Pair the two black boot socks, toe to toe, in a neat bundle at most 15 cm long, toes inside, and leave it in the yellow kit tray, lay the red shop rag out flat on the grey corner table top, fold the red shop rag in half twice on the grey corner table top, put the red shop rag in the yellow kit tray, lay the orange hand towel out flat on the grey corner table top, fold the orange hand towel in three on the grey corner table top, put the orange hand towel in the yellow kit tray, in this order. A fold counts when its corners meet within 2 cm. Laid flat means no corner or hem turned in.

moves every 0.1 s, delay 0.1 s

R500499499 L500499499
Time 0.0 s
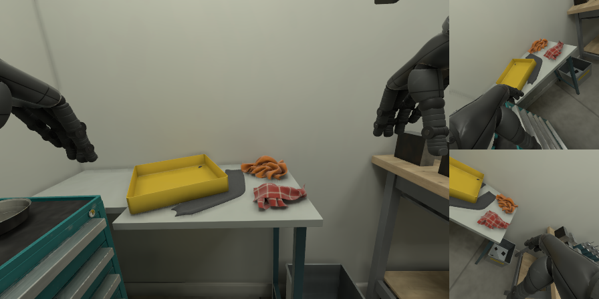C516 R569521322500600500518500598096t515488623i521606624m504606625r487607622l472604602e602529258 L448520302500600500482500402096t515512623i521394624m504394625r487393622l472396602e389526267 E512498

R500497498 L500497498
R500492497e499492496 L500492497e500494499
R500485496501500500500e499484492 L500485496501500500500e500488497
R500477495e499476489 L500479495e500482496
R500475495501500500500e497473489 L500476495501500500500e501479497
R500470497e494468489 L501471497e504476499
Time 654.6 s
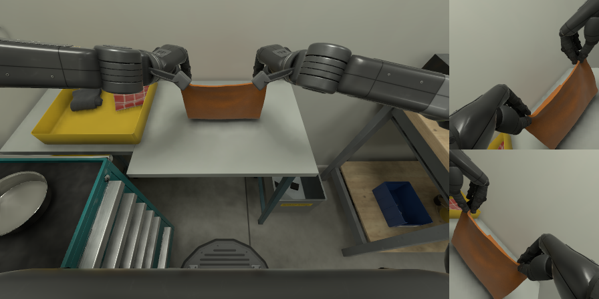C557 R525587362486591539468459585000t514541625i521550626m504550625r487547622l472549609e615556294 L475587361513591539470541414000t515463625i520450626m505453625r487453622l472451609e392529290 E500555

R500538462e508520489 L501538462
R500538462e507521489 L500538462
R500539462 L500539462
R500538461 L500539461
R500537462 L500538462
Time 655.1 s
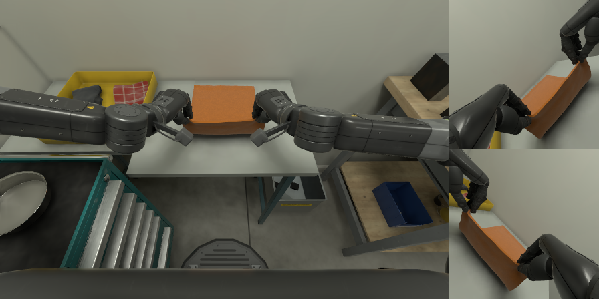C557 R525605344486591538468459586000t514541625i521550626m504550625r487547622l472549609e618566289 L476605343513591538470541414000t515463625i520450626m505453625r487453622l472451609e389541291 E500555

R500536463 L500536463e500532502
R500533465 L500532465e499534499
R500528468 L501528468e498536496
R500523471 L500524471e498532495
R500518474 L500518475
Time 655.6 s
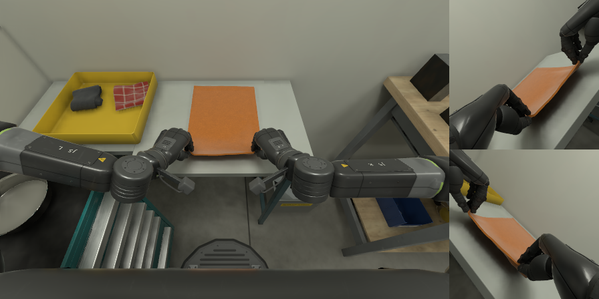C557 R526622327486591538468459586000t514541625i521551626m504550625r487547622l472549609e619579283 L476622326513591538470540414000t515463625i520450626m505453625r488453622l472451609e388558291 E500555

R500515477 L500515478e499522495
R500512483 L500512483e498521493
R500508489 L500508488e497517493
R500503494 L500503494
R500501498 L500501498
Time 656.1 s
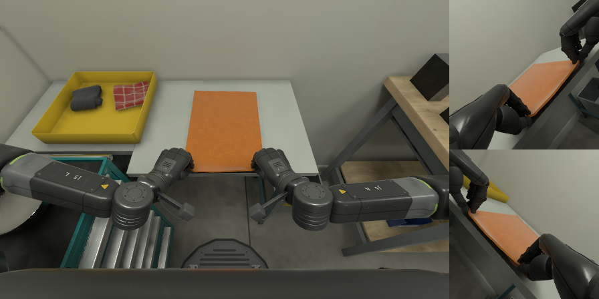C557 R526629318486591538468459586000t514541625i521551626m504550625r487547622l472549609e619584279 L476628317513591538470540414000t515463625i520450626m505453625r488453622l472451609e387569289 E500555

hold
L500500500
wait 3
R500500501 L500500501
hold
hold
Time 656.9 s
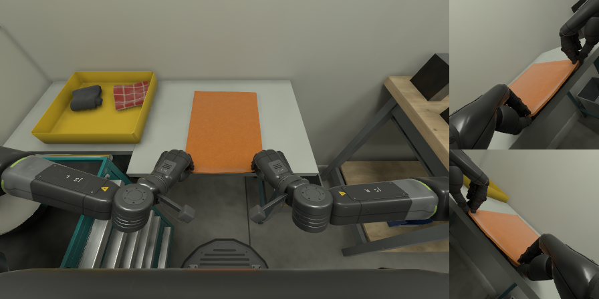C557 R526629317486591538468459586000t514541625i521551626m504550625r487547622l472549609e619585279 L476629317513591538470540414000t515463625i520450626m505453625r488453622l472451609e387569288 E500555

hold
R500494504 L500495504
R500489510499500500500 L500489510
R501480518e501482510 L501479519499500500500
R501474525498500500500 L501472526498500501500
R501467530498500499500 L501465531498500501500
